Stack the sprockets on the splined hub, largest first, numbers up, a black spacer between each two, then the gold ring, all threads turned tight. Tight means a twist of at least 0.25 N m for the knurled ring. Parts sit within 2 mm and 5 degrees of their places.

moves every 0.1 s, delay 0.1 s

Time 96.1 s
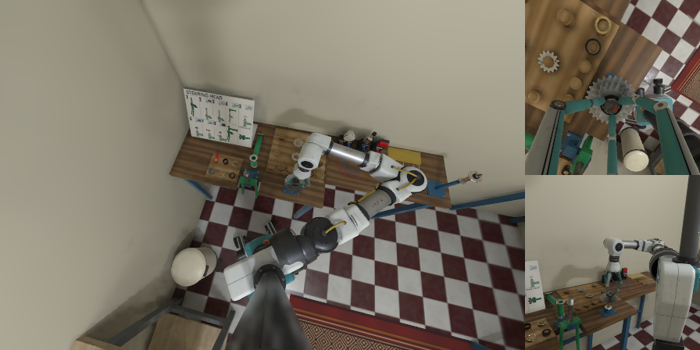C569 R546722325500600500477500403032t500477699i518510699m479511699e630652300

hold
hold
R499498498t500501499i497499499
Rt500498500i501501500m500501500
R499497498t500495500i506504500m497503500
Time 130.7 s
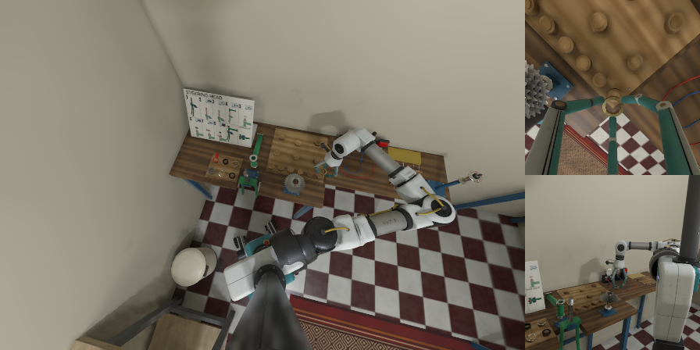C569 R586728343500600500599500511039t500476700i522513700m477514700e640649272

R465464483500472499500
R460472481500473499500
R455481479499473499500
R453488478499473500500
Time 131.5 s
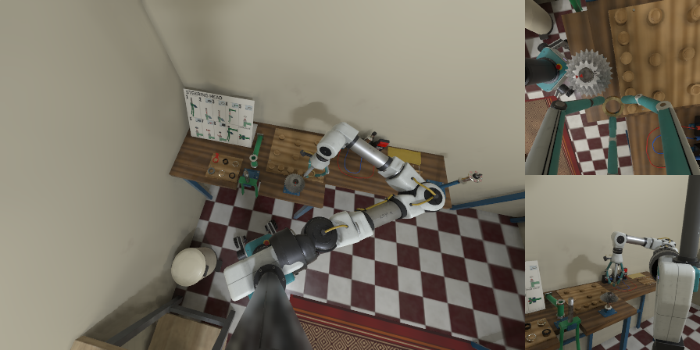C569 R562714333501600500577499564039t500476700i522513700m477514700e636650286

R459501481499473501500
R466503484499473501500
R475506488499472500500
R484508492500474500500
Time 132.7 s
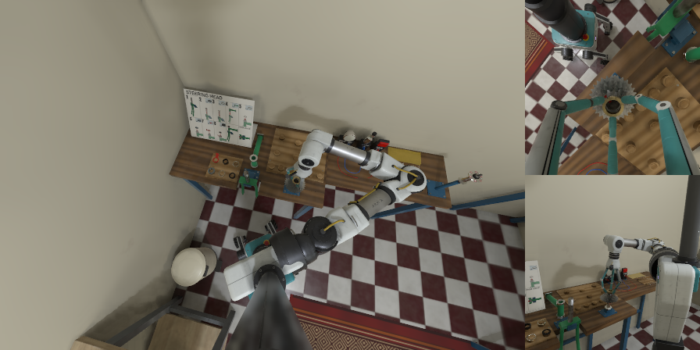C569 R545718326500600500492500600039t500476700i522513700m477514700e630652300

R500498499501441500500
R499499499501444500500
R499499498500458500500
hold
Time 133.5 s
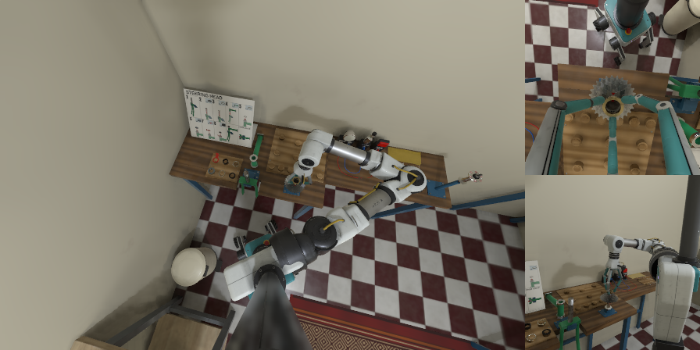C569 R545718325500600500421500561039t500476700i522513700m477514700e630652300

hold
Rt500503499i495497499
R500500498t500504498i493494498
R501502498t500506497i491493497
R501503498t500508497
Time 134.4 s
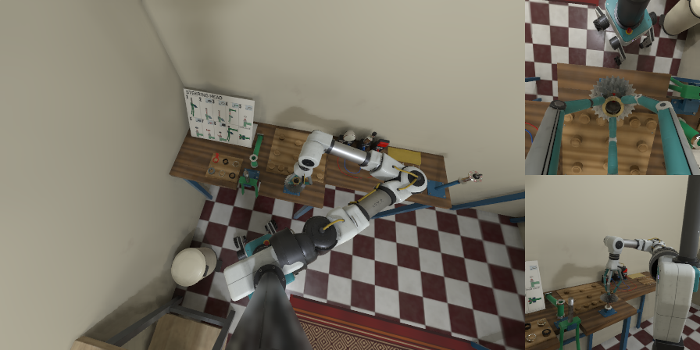C569 R546719326500600500421500561039t500477699i522513700m476514700e630652300

R499503498
R500502499
R500501499
hold
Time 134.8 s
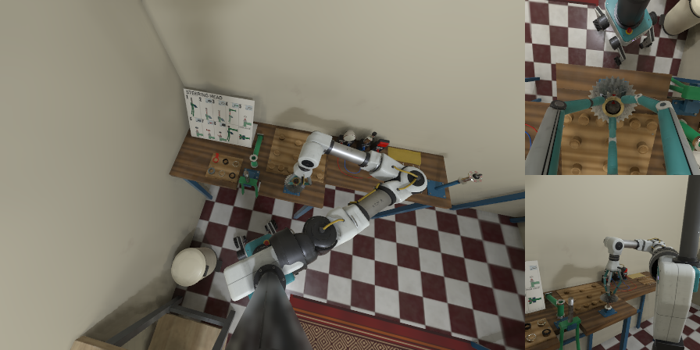C569 R546720325500600500421500561038t500476700i522513700m476514700e630652300

hold
R499500500501502500500t500506498i491495497m508495497
R498500500501504500500t500512497i483490495m516490495
R498500500500509500500t500518494i476486491m523487492
R498500500500516500500i476487492m522487493
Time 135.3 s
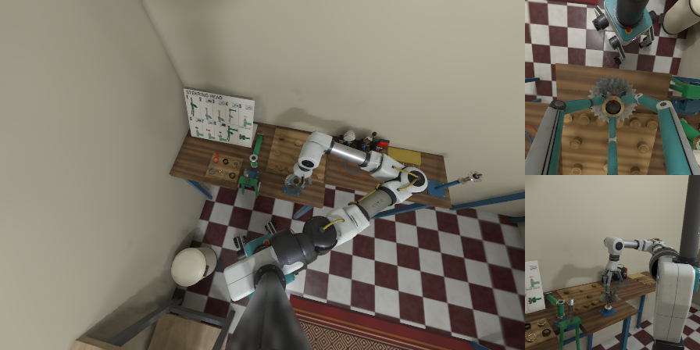C569 R546720326500600500422500562038t500476699i523512700m477513699e630652300

R499500500500534500500i476489492
R499499499500552500500m521487493
R499499499500566500500m520487493
R499499500500574500500
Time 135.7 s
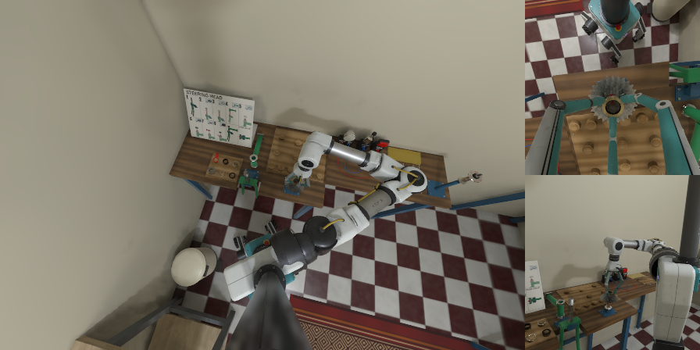C569 R546721326500600500442500581037t500477699i523511700m478513699e630652300

R499499500500577500500
R499499500500578500500i475490492m520486493
R499499500500578500500
R500499500500578500500
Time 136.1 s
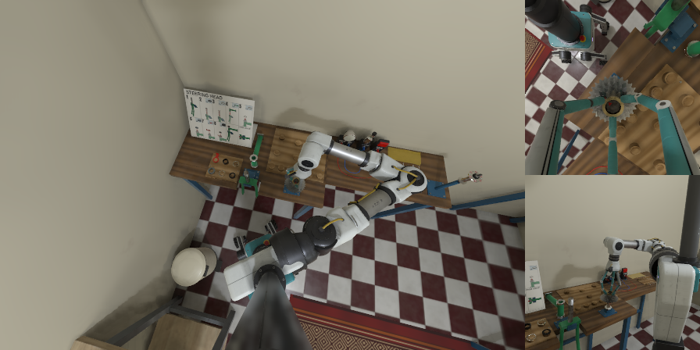C569 R546720326500600500515500599037t500477699i523511700m478513699e630652300

R500499499500578500500
R500499499500578499500
R501499499500578499500
R501499499500578500500
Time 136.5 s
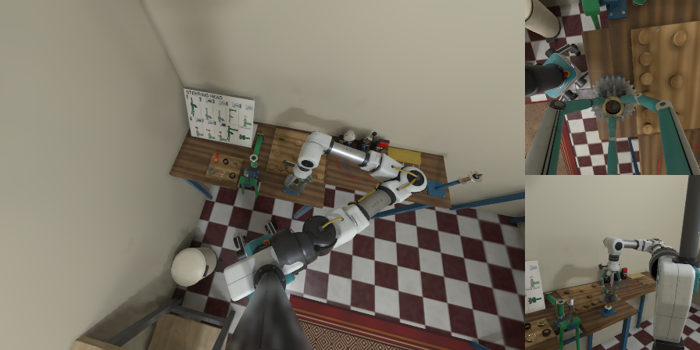C569 R545720326500600500582500557037t500477699i522511700m478513699e630652300

R501499499500578500500
R501499498500578500500i475491492
R501499498500578500500
R500499498500578500500
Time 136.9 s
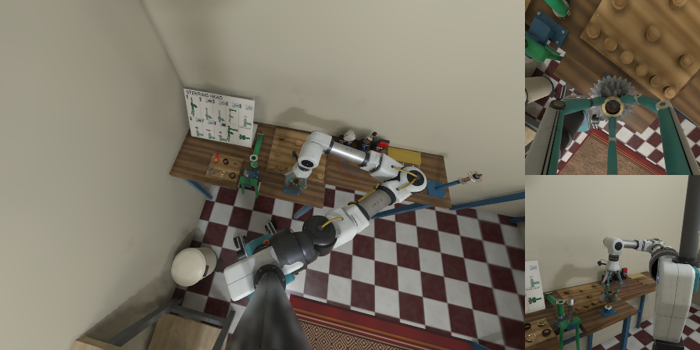C569 R546721326500600500598500479037t500477699i522511700m477512699e630652300

R500499497500578500500
R500499497500578500500
R500499497500578500500
R500499497500578500500
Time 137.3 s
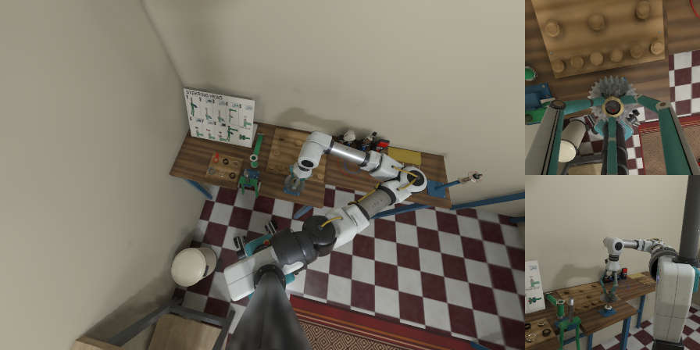C569 R546721326500600501552501414037t500477699i522512700m477512699e630652300

R499499497499578500500
R499499497499578500500
R499499497500578500500i476490492m522488493
R498499497500577500500
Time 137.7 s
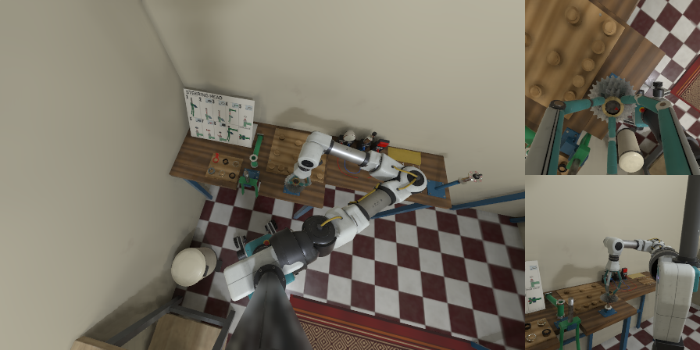C569 R546721326500600500473500404037t500477699i522512700m477512699e630652300

R498499497500577500500
R498499498500577500500
R498499498500578500500
R498499498500574500500
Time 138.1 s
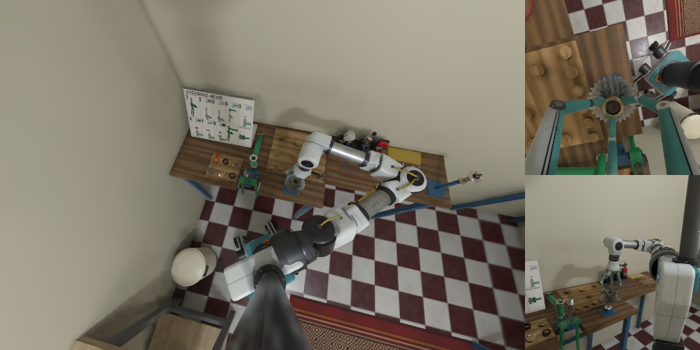C569 R546721326500600500412500453037t500477699i522512700m477513699e630653300

R498499499500555500500
R498499499500533500500
hold
hold
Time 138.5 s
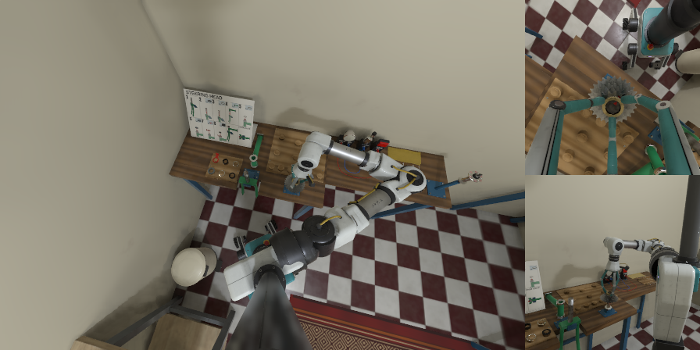C569 R546721326500600500402500517037t500477699i522512700m477513699e630653300

hold
hold
R498499499500494500500t500513497i482492495m517491495
R498499499500486500500t500504499i494497499m506497499
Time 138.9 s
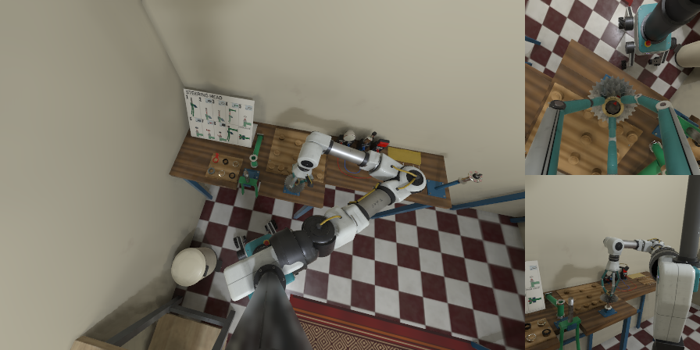C569 R546721326500600500402500520037t500477699i522512700m477513699e630653300

R498499499500466500500t500499500i501500500m499500500
R498499499500447500500t500499500i501500500m499501500
R499499499500432500500t500499500i502501500m499502500
R499499499500425500500t500499500i502501500m499502500
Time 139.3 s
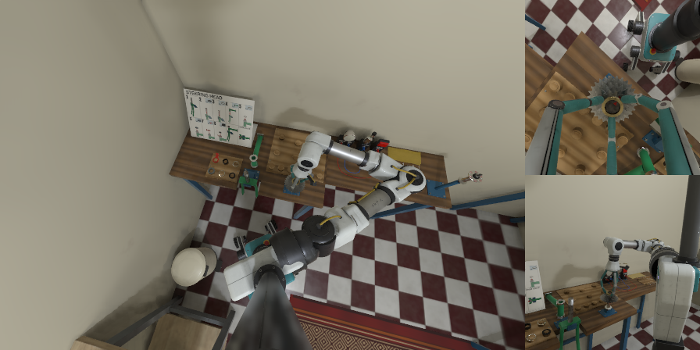C569 R545721326500600500400500493041t500474699i523513700m475513700e630653301

R499499499500423500500t500498500i503502500
R499499499500422500500
R499499499500421500500
R499499499500421500500t500499500
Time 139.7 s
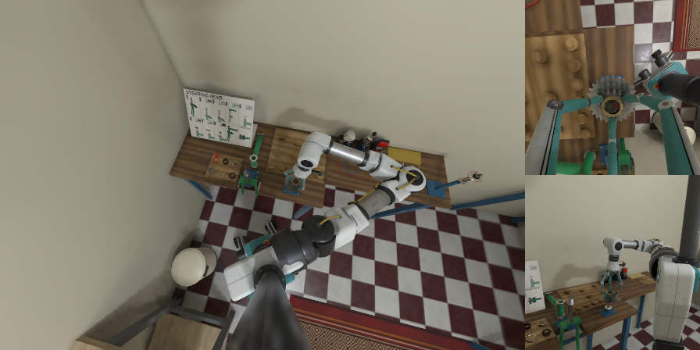C569 R545721326500600500435500424046t500472699i526514700m474514700e630653300

R500499498500421500500
R500498498500421500500t500499500
R499498498500421500500t500499500
R499498499500421500500
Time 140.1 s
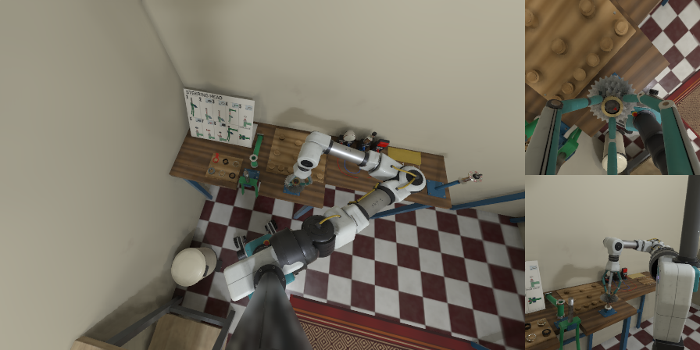C569 R546721326500600500512500401047t500471699i526515700m474514700e630653300

R499499499500421500500
R499499499500421500500
R499499499500421500500
R499499499500421501500
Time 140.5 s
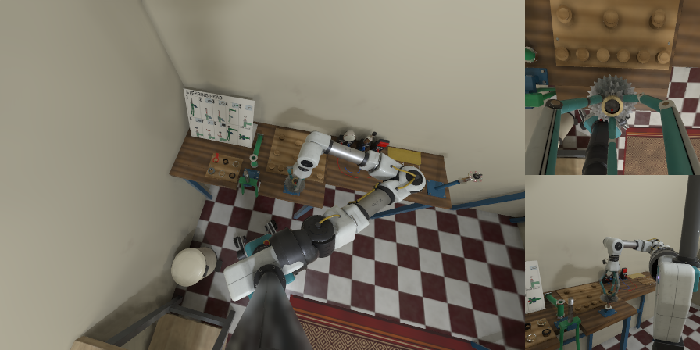C569 R546721326500600500582499442047t500470699i526515700m474514700e630653301

R499499499500421501500
R499499499500421500500
R499499498500421500500
R499499498500420500500
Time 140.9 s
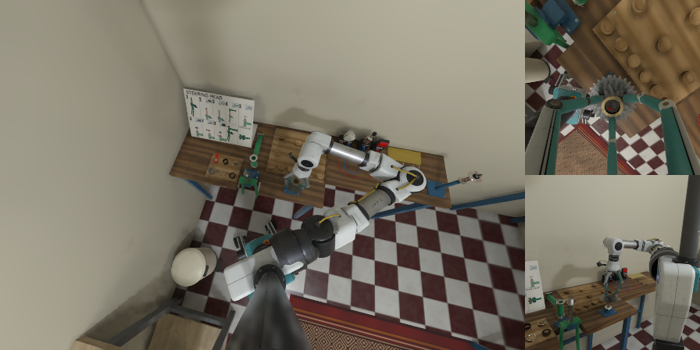C569 R545721326500600500598500522047t500470699i526515700m474514700e630653300

R499498498500420500500
R500498499500421500500
R499498499500421500500
R499499499500421500500
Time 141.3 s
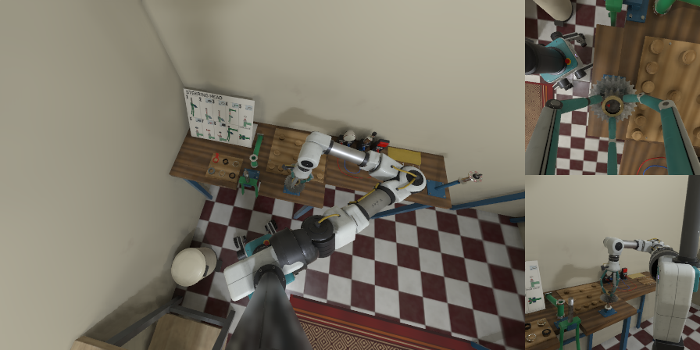C569 R545721326500600500549500587047t500470699i526515700m474514700e630653300

R499499499500421500500
R499499499500421500500
R499499499500421500500
R499499499500425500500
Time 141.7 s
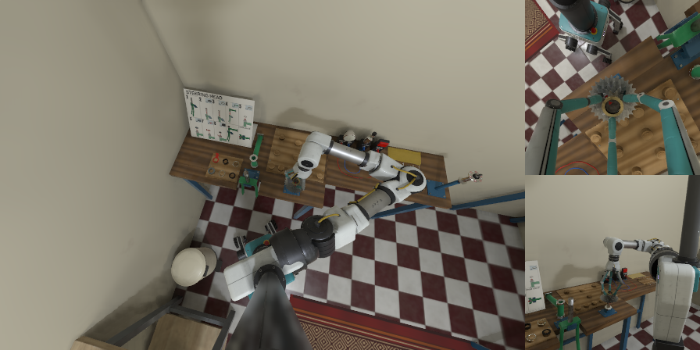C569 R546721326500600500469500595047t500470699i526515700m474514700e630653300

R499499498500444500500
hold
R499499498500485500500
hold
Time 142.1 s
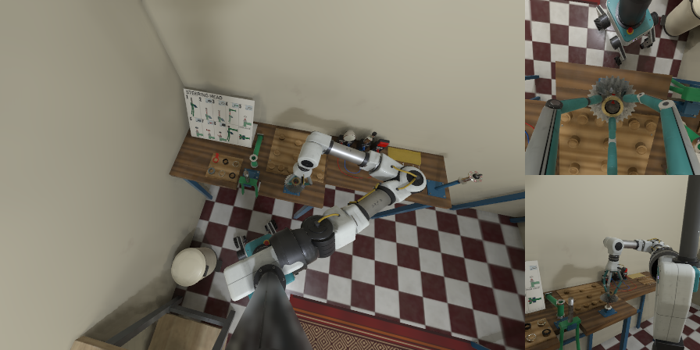C569 R545721326500600500417500556047t500470699i526515700m474514700e630653300

hold
hold
hold
R499498500500501500500t500503500i497498500m503499500
R500498500500503500500t500505500i495497500m505498500
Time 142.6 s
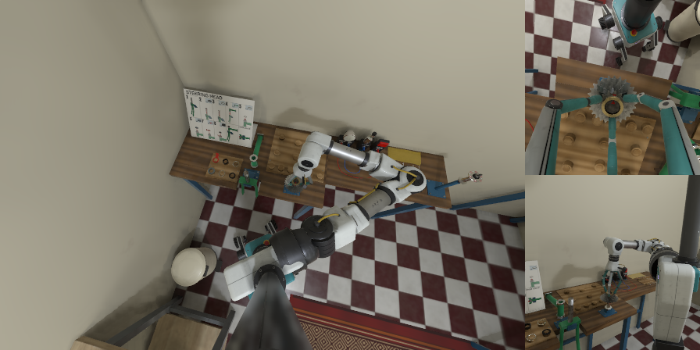C569 R545721326500600500415500552047t500470699i526515700m474514700e630653300

R500498500500505500500t500505500i495497500m505497500
R499499499501506500500t500501500i499500500m501499500
R499499499501509500500t500506498i490495497m508495497
R499499499500514500500t500512496i482491494m516491494
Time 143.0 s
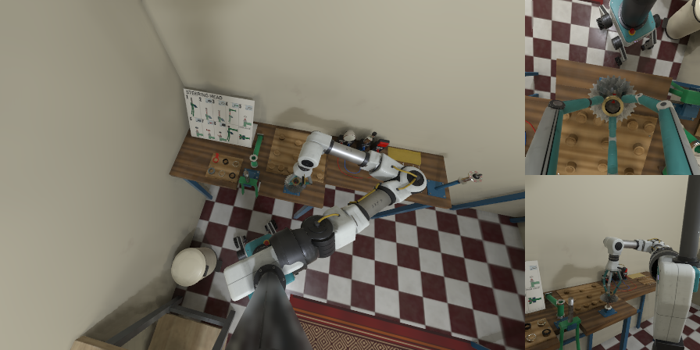C569 R546721326500600500417500556041t500474700i524513700m477513700e630653300

R499499499500532500500t500517495i477487492m521487493
R499498499500551500500i477488492
R499498499500566500500m519487493
R499498499500574500500i477489492m518487493
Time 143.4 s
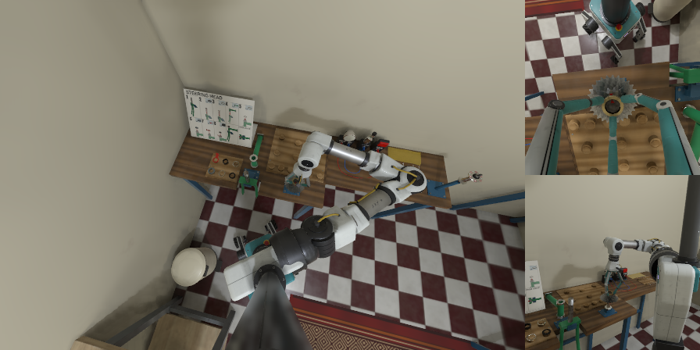C569 R546721326500600500441500581037t500475699i523511699m480513699e630653300

R499498499500577500500i477490492
R499498499500578500500
R499498499500579500500
R499498499500579500500
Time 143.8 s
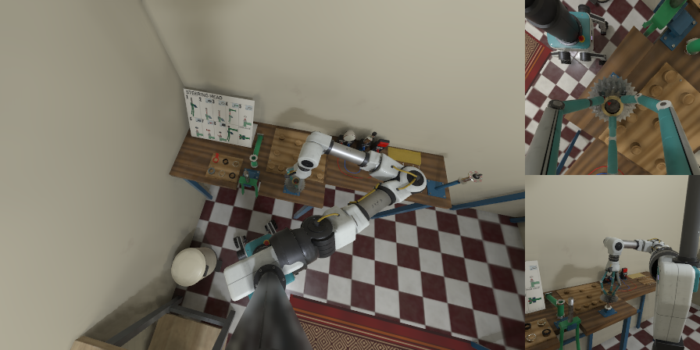C569 R546721326500600500517500598037t500475699i522512699m479512699e630653300

R499498499500579500500
R499498499500579500500
R499498499500579500500
R499498499500578500500t500510498i484493496m513491496
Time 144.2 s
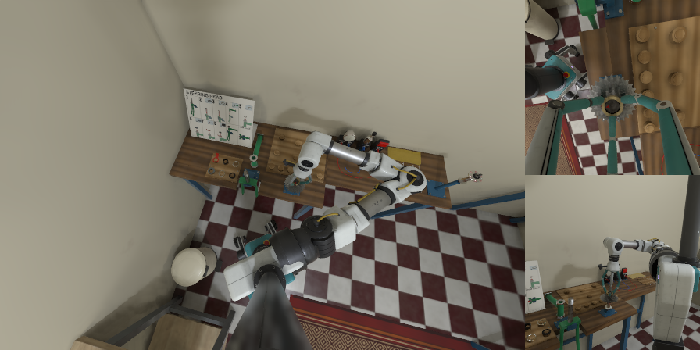C569 R546721326500600500585500553037t500475699i522512699m479512699e630653300

R499498499500578500500
R499498499500578500500
R499498499500579500500t500511497i485493495
R499498499500579500500
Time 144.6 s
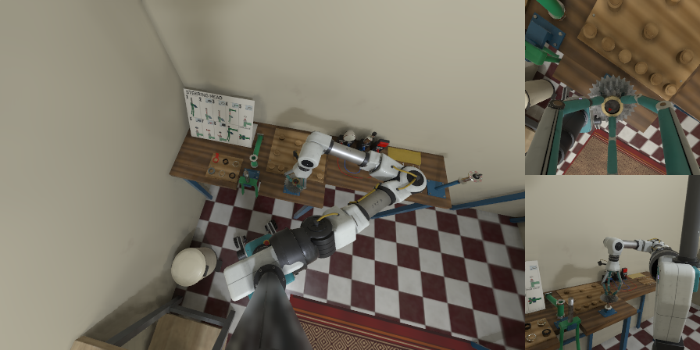C569 R546721326500600500597500474037t500475699i522512700m478512699e630653300

R499498499500579499500
R499498499500579499500
R499498499500579500500
R499498499500579500500
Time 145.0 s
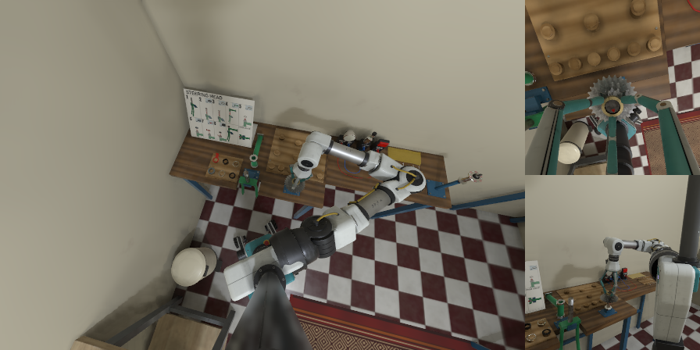C569 R546721326500600500546500411037t500475699i522512699m478512699e630653300

R500498499500579500500
R499498499500579500500
R499498499500579500500
R499498499500578500500
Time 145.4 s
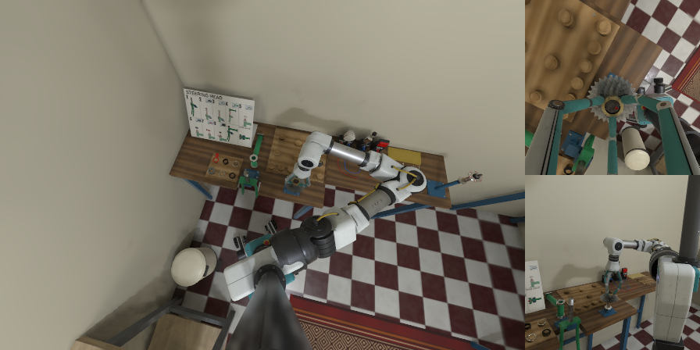C569 R546721326500600500466500406037t500475699i522512699m478513699e630653300

R499498499500578500500
R499498499500578499500
R499498499500579499500
R499498499500575500500i483492495m514490495
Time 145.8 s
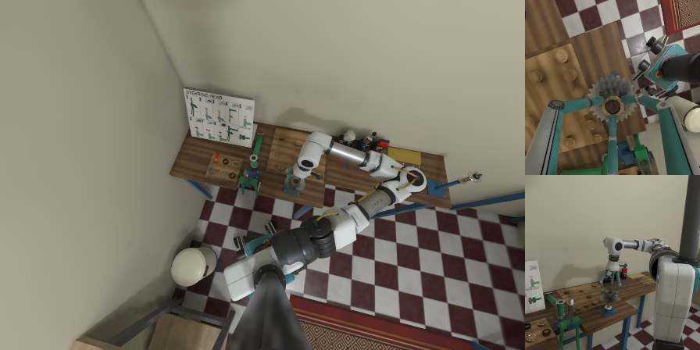C569 R546721326500600500408500461037t500475699i522512699m479513699e630653300

R499498499500556500500
R499498499500534500500
Rt500511497i482492494m515489495
Rt500513497i480492494m516488494
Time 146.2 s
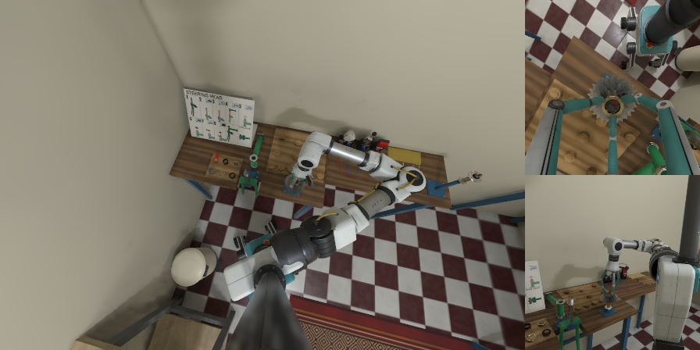C569 R546721326500600500401500517037t500475699i523511699m479513699e630653300

Rt500514496i478491493m517487493
Rt500515496i477490492m519487493
R499498499500499500500t500512497i482492495m514490495
R499498499500494500500t500504499i494497499m505497499
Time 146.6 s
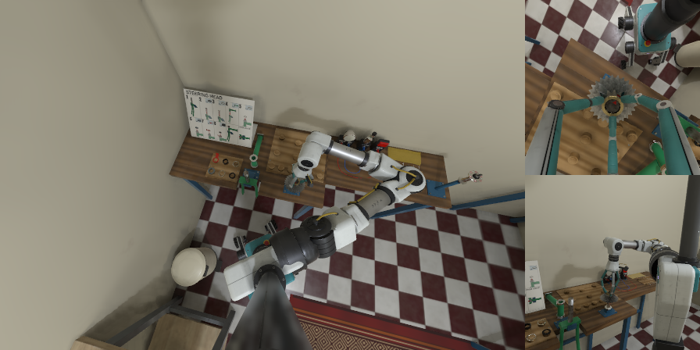C569 R546721326500600500402500520037t500475699i522512699m479513699e630653300

R499497499500486500500t500499500i501500500m500501500
R499497498501467500500t500499500i501500500m499501500
R499498498501447500500t500498500i502500500m499501500
R499498498501432500500t500498500i502500500m498501500
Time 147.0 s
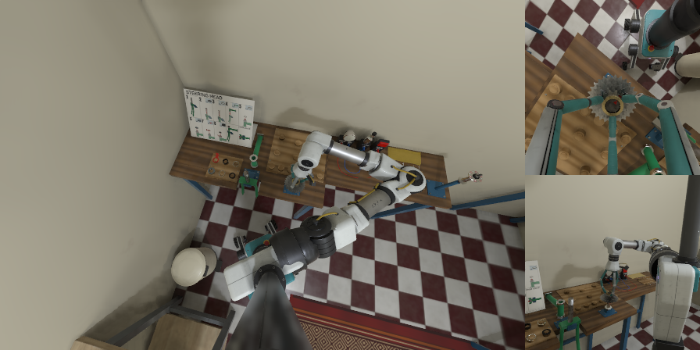C569 R545721326500600500400500501041t500473699i524513700m477514700e630653300

R499499499500425499500
R499499499500423499500i501501500m498501500
R499499499500422499500i500502500
R499499499500421500500
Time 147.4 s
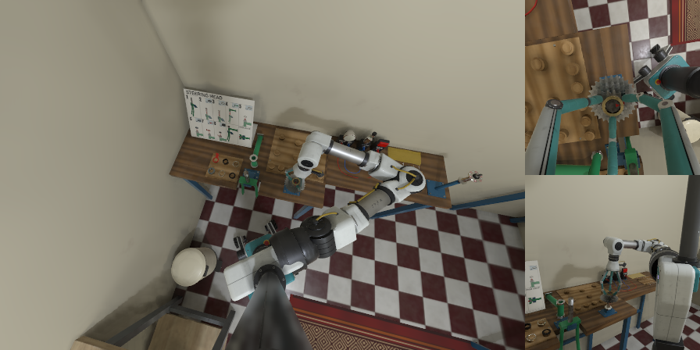C569 R546721326500600500428500431045t500471699i526513700m475515700e630653300

R499499498500421500500t500499501m499500500
R499499499500421500500
R499499499500421500500t500499500
R499498499500421500500
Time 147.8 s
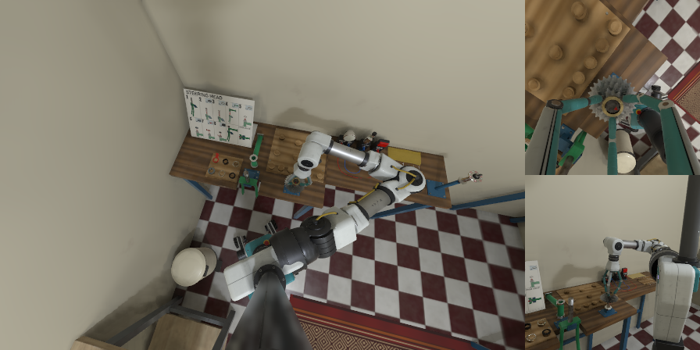C569 R546721326500600500502500400047t500470700i526515700m474515700e630653300

R499498498500421500500
R499498498500421500500
R499499498500421500500
R499499499500421500500
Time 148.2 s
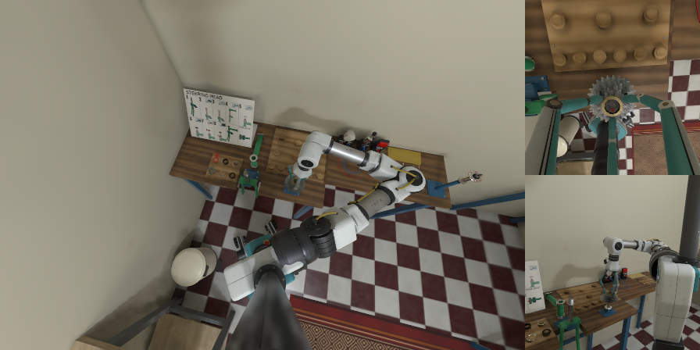C569 R546720326500600500576500434047t500470699i526515700m474515700e630653300

R499499499500421500500
R499499499500421500500
R499499499500421500500
R499499499500421500500
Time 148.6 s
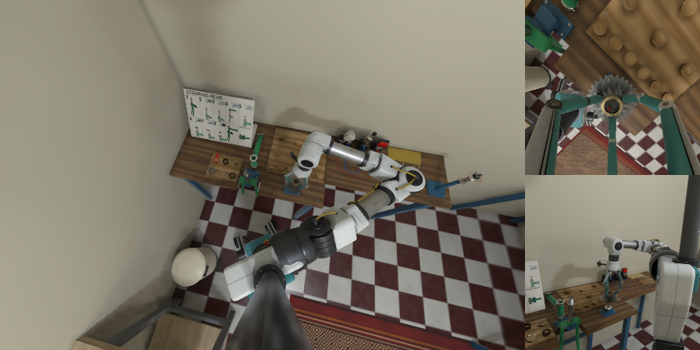C569 R546721326500600500599500512047t500470699i526515700m474515700e630653300

R499498499500421500500
R499498499500421500500
R499498498500421500500
R499499498500421500500
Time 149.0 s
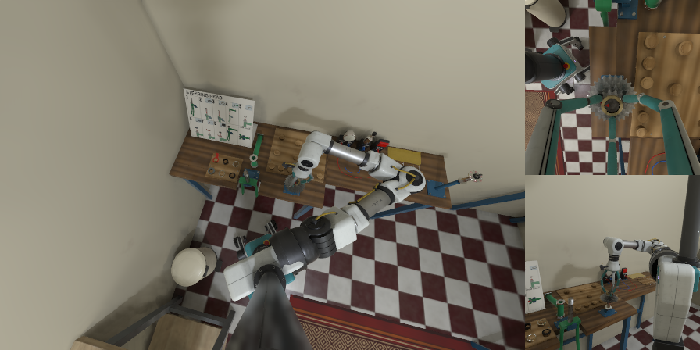C569 R546721326500600500558500581047t500470699i526515700m474515700e630653300

R499499499500421500500
R499499499500421500500
R499499499500421500500
R499499499500421500500
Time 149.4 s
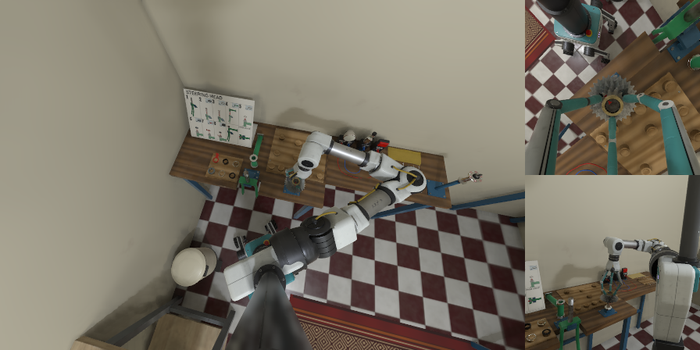C569 R546721326500600500479500598047t500470699i526515700m474515700e630653300

R498499499500425500500
R498498499500444500500
hold
R499499499500485499500
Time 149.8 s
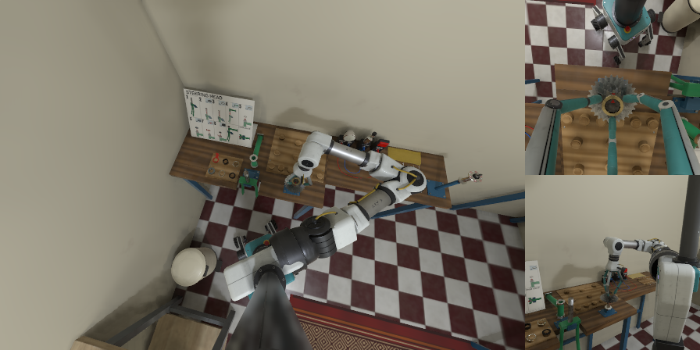C569 R546721326500600500419500559047t500470699i526515700m474515700e630653300

hold
R499499499
hold
hold
